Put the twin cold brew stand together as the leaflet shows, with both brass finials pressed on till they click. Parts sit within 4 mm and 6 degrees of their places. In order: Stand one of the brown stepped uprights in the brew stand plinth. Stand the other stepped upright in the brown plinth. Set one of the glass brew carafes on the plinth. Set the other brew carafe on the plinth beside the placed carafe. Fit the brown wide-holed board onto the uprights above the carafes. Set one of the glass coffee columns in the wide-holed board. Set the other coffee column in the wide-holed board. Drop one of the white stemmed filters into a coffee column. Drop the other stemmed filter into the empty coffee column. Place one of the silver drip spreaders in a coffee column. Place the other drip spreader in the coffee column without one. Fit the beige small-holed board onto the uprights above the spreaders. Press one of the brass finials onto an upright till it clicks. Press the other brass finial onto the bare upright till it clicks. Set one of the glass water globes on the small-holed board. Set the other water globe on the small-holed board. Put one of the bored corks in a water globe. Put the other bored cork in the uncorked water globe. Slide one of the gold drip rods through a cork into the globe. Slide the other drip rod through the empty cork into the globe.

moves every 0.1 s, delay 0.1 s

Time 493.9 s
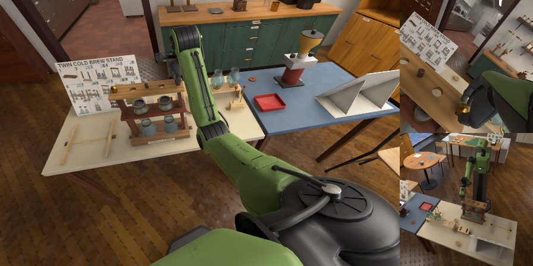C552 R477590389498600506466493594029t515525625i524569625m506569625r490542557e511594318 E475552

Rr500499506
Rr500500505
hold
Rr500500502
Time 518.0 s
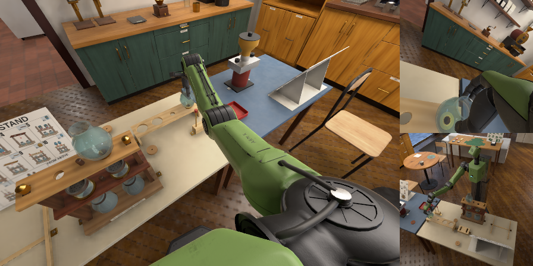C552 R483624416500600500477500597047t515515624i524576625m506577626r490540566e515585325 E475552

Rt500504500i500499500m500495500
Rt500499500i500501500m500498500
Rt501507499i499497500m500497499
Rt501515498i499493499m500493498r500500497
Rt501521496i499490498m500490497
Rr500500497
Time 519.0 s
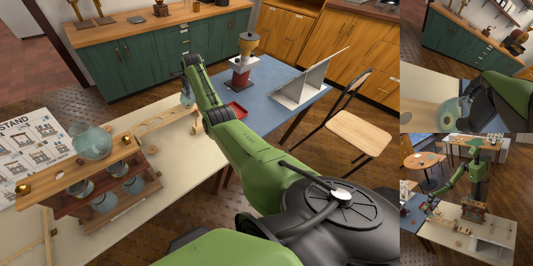C552 R483624416500600500477500597040t515518624i524573625m506573626r490540561e515585325 E475552

R500498500
R500492500r500501498
R500485500
R500479500
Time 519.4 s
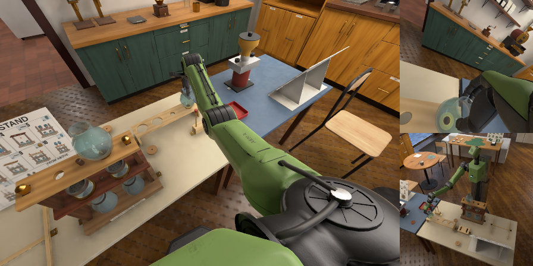C552 R483622416500600500477500597040t515518624i524572625m506573626r490541558e515584325 E475552

R500477499r500501499
R500477500
R501478500
R503471503500500500500r499501499
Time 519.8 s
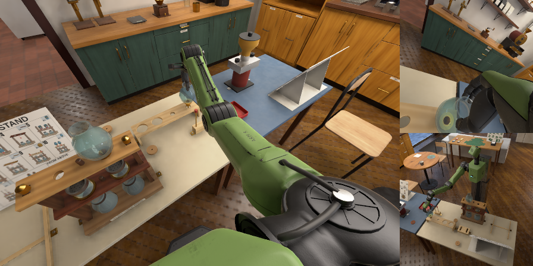C552 R483614416500600500477500597040t515518624i524572625m506573626r490542557e515582326 E475552

R508463506500501500500
R515455510500502500500
R521452513500503500500
R526449513500504500500
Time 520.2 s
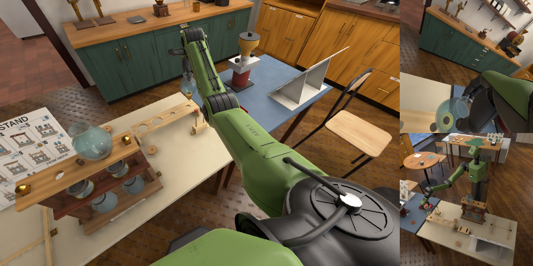C552 R489595420501600500480500598040t515518624i524572625m506573626r489543556e516569331 E475552

R528450511500504500500
R528453508500504501500
R526458506500503501500
R520467504500502501500
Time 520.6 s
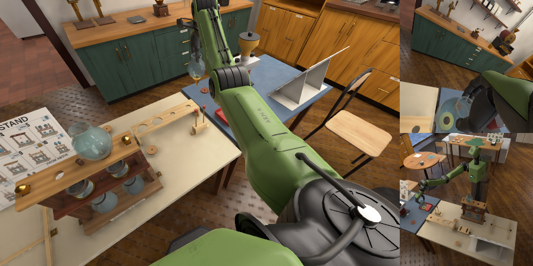C552 R498578424500600500485500599040t515518624i524572625m506573626r489543556e521553334 E475552

R514477501500502501500
R507489500
R503496500
hold
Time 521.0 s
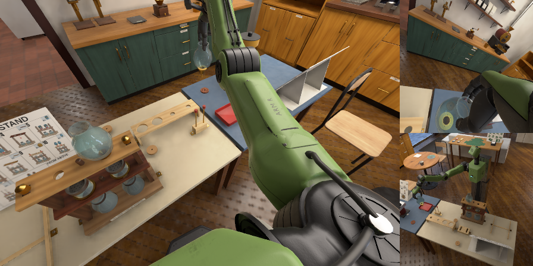C552 R503570425499600500488500599040t515518624i524572625m506573626r489543556e523548335 E475552

hold
hold
hold
R499499499
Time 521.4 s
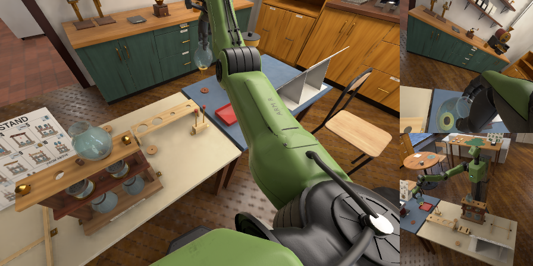C552 R504570425499600500488500599040t515518624i524572625m506573626r489543556e523548335 E475552

hold
hold
R500499499
hold
